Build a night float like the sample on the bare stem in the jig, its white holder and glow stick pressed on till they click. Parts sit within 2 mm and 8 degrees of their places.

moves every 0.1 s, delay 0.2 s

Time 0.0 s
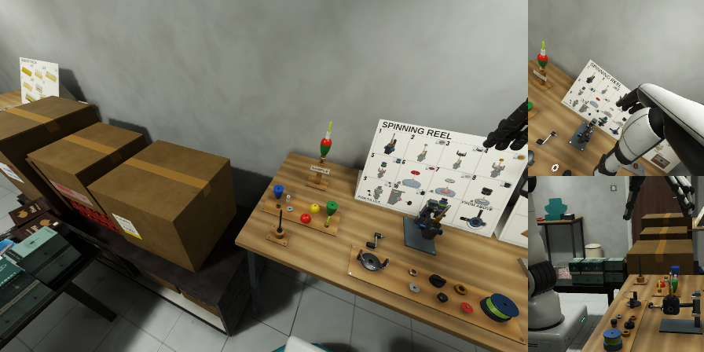C541 R622569338500600500538500592136t521485675i530648677m506649678r482650673l460647646e542537239

hold
Ri499500500m500498500
Ri497500500m500473498r500485502l500497502
Ri494500500m501437479r501441491l502469509
Ri493500499m502423446r502416458l509424494
Rm503445439r503430425l510414454
Rm502478457r502469435l506446436
Rr501494470l501487452
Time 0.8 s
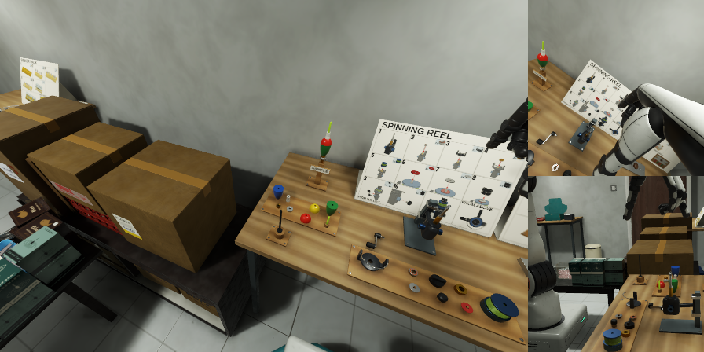C541 R622569338500600500538500592100t521484675i522644678m508567628r484562629l468569638e542537239

R500500500m500499491r501500496l500501479
Ri500501500m500500494r501500496l501501492
R495502501t500506501i500496500l501500495
R488506504500501500500t500511501i500490500
R480512507t500513501i500488500
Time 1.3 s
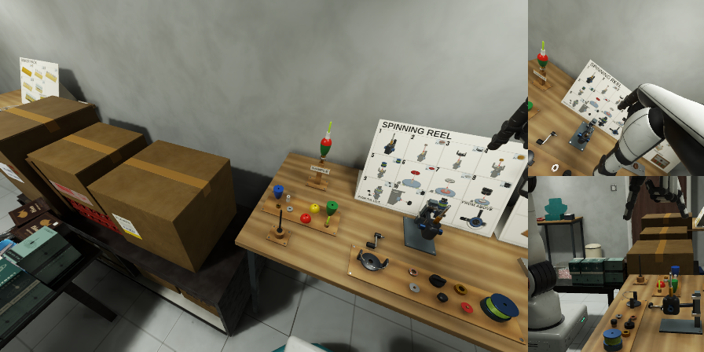C541 R621570338500600500538500592095t521486676i522642678m509562606r486557595l470555586e541537238

R473517510501502500500t500513500i500489499
R466520513501502501500t500512500i500488500
R461523515501502501500t500512500i500488500
R458525517501503500500t500513500i500486499
R457525517501503500500t500512500i500488493
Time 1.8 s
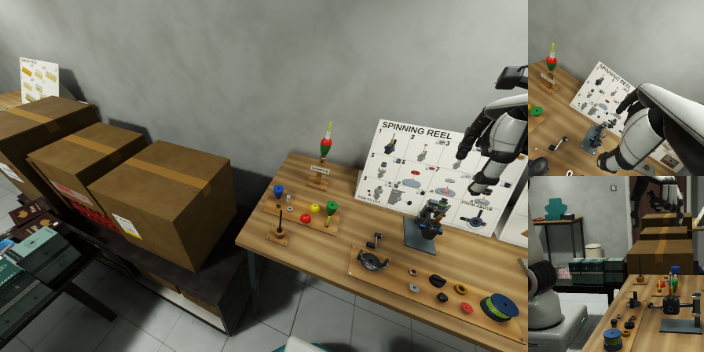C541 R605579344499600500541500591064t522507677i522622678m509562606r486557594l470555585e537539230

R458525516501503501500t500510499i500488486
R458525516501503501500t500509494i501488481
R457525517501502501500t500510486i502489486
R458525517502502501500t501509484i502490493
R458526517502503501500t500503491i501492499
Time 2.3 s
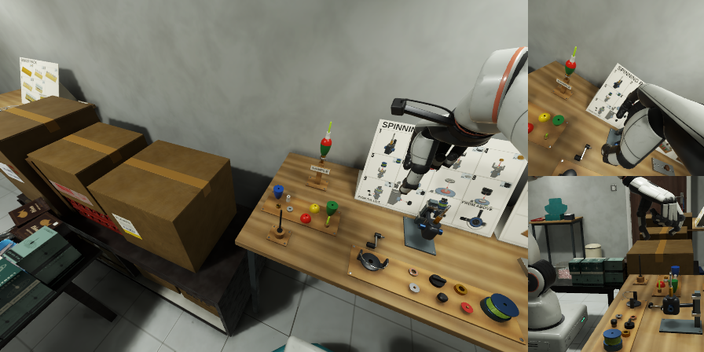C541 R582593354499600501547499588035t522525670i523600658m509562606r486557594l470555585e540540223

R458525517501503501500t501506491
R458525517501502502500t501510494i500497500
R458526517501502502500t502511495
R460525516501503501500t501508498
R460524516501503501500t500500499i501494498m500500499r500501498l500500499
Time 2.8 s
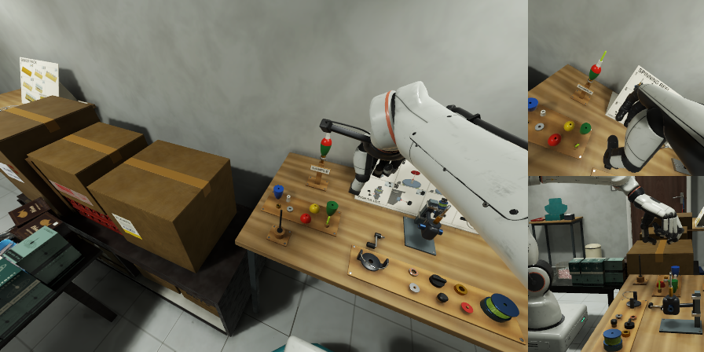C541 R558608363499600503551498586018t523538655i524592657m509562606r486557594l470555585e547539226

R463522514501502502500t500499500i500499500m501500500r500501500l501500500
R466521513501502502500t500499500i500498499m501500500
R467519513t501507498i501495498m500500497r499500497l500501498
R469518513501501501500t501503500i500501500m499500500r499500500l500500501
R472518512502502501500t500501501m499500501l500500501
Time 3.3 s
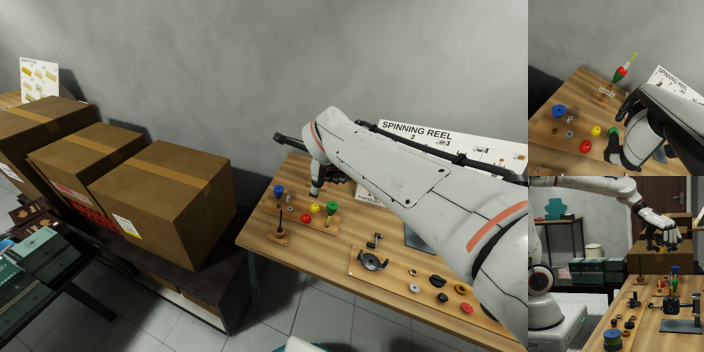C541 R537620371498600503555498583013t524541654i525589656m510562604r486557593l470555584e548537239

R475518510r500500502
R481519507501501501500
R488522504
R494524502
R499523500
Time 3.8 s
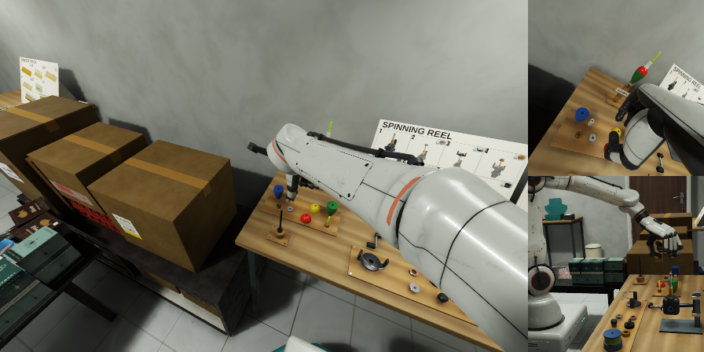C541 R525631376498600505557497582013t524542655i525591656m509562605r486557594l470555585e545537249

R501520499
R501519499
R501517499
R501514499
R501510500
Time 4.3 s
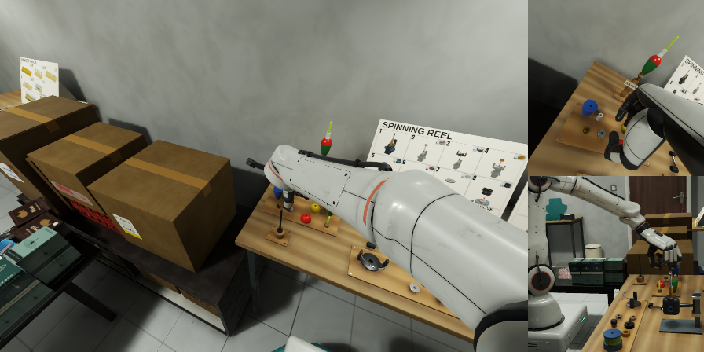C541 R524643376497600505557498582013t524542655i525591656m509562605r486557594l470555585e543538253

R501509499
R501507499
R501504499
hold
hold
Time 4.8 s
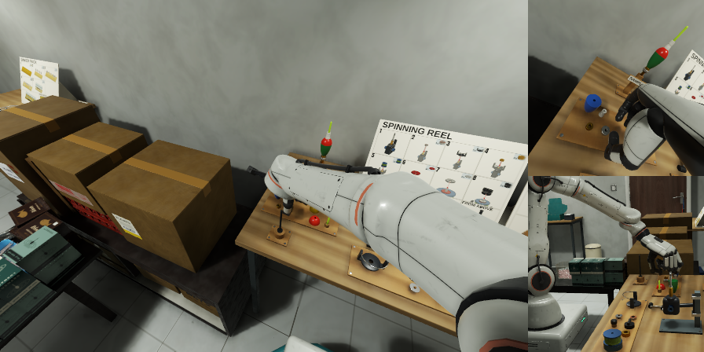C541 R525648376497600505557497582013t524542655i525591656m509562605r486557594l470555585e543538255

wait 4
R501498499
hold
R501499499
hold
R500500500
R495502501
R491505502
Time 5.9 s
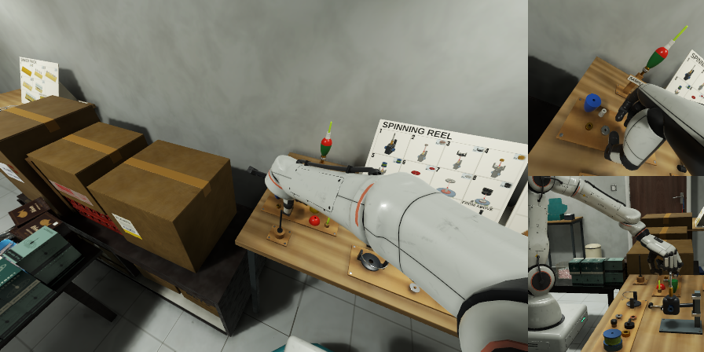C541 R525647376497600505557497582013t524542655i525591656m509562605r486557594l470555585e543538255

R494508502
R498511500
R500511499
R501509499
R501505499
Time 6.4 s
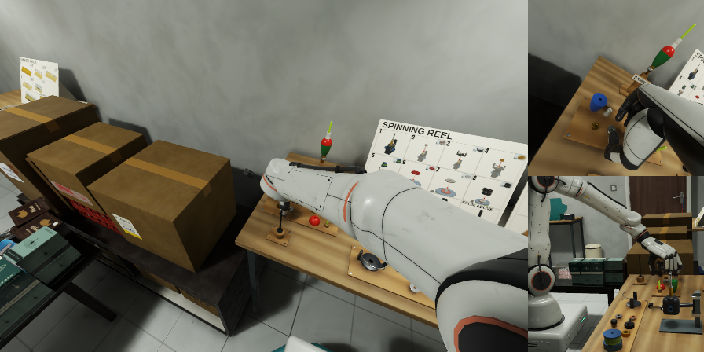C541 R522652377497600505557497582013t524542655i525591656m509562605r486557594l470555585e541539259

R501503499
hold
hold
hold
Rt500505500i500497500
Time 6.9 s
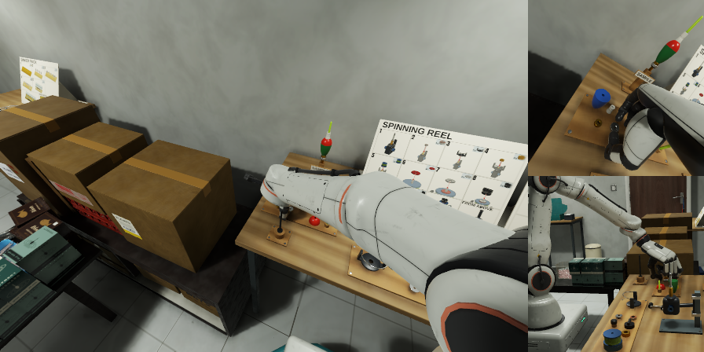C541 R522654377497600505557497582013t524542655i525591656m509562605r486557594l470555585e541539259

Rt500507500i500495500
hold
Ri500495500
Ri500495500
Rt500501500i501495500
Rt500499499i500498499l500500499
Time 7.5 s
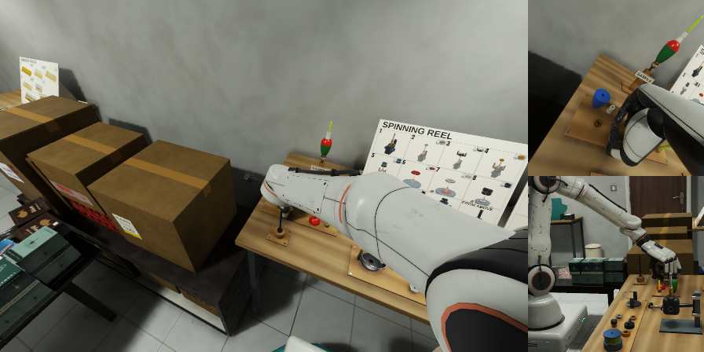C541 R522654377497600505557497582004t524549655i525586657m509562605r486557594l470555585e541539259

Rt501502498i501497498m500500497r500500496l500501497
R500498499m500500495l501501496
R501495499t501505498i501496498r500500496l501501496
R501490499m500500495r500500496l501501496
R501484499m500500496r500500496
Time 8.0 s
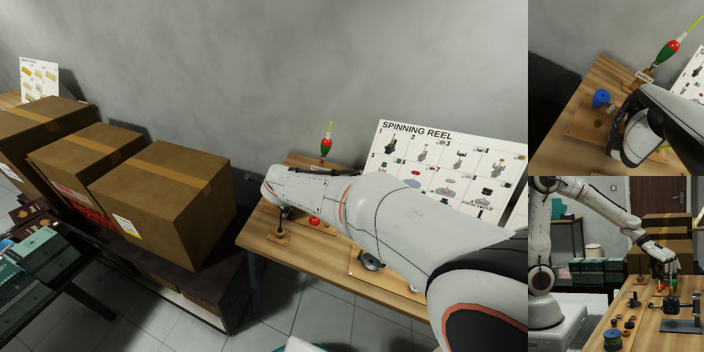C541 R522654377497600505557497582004t525548655i526584657m509562601r486557590l470556581e541539259

R500478499m500500496r500501496l500501497
R500469499t500504498m500500496r500501496l500501497
R500463498500497500500
R499464494500490500500m500501497r500501497l500501497
R498471491499484500500
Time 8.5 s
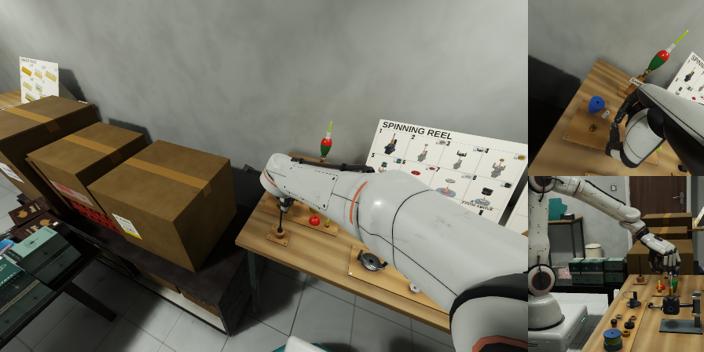C541 R521637374497600506559497581004t525548655i526584657m509562595r486558584l469558576e540533250

R497479490499482500500m500501498r499502498
R497485491500482500500
R497489491500481501500
R497491490500481501500
R497492490500482501500
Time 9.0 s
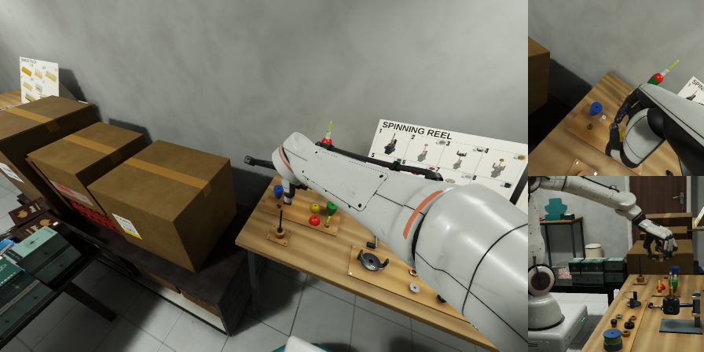C541 R520630373497600504529497596005t525548655i526584657m509563592r485560581l469559574e548537241

R497493490500482501500
R496494490500481501500
R496495490500481501500
R497496490499481501500
R497496491499482501500
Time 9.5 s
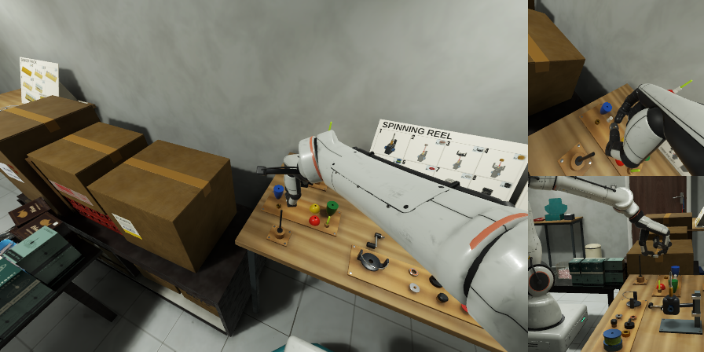C541 R518626367495600503494497600005t525548655i526584657m509563592r485560581l469559574e549538234

R496496491500482501500
R496496490500481501500
R496496490499481501500
R496496491499481501500
R496497490499482501500
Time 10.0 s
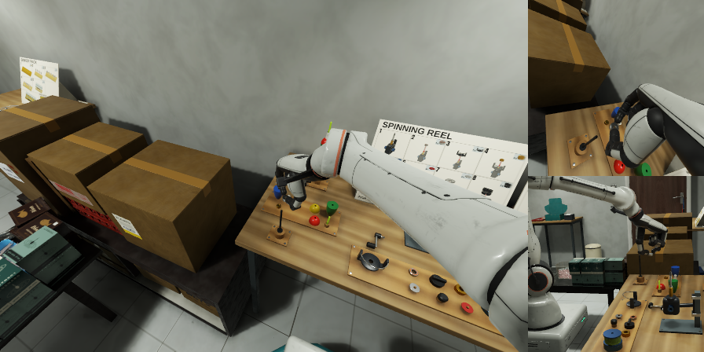C541 R515624362495600501459497591005t525548655i526584657m509563592r485560581l469559574e548538233

R496496490499482501500
R496496490499482501500
R496497490498482501500
R496497490498481501500
R497496491499482501500
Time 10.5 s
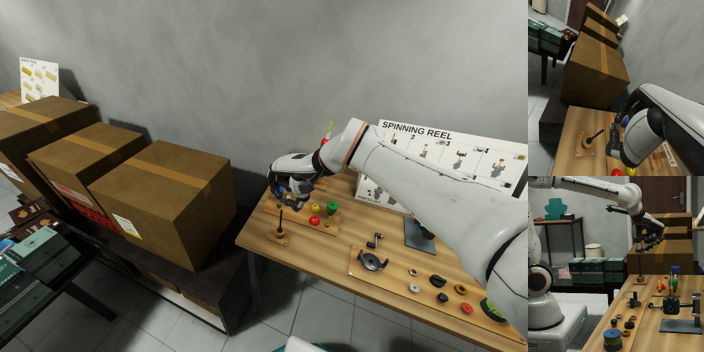C541 R513622357495600500431497572005t525548654i526584657m509563592r485560581l469559574e547537236

R497497491499484501500
R497498492498487500500
R498499494498490500500
R499499496498493500500
hold
